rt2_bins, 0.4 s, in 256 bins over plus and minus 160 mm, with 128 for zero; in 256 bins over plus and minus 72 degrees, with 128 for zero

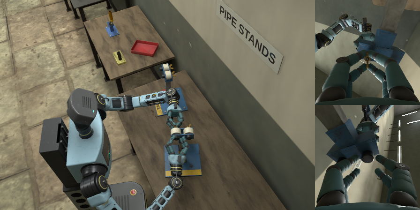R 479 -1 1075, 21 92 34, -93 9 35, 35, tips 19 -26 131, 19 26 131, -19 26 131, -19 -26 131. L 484 91 1060, -10 -99 -1, 97 -10 -23, 0, tips 19 6 131, 19 -7 131, -19 -7 130, -19 7 130. Base. Camera 375 -831 2375, 2 64 -77, 99 -13 -8

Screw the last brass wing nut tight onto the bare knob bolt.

0 128 128 128 128 128 128 193 127 133 128 128 123 128 128 124 129 128 133 128 128 128 128 128 128 128 255 128 128 128 128 128 128 128 128 128 128 128 128 128 128 128
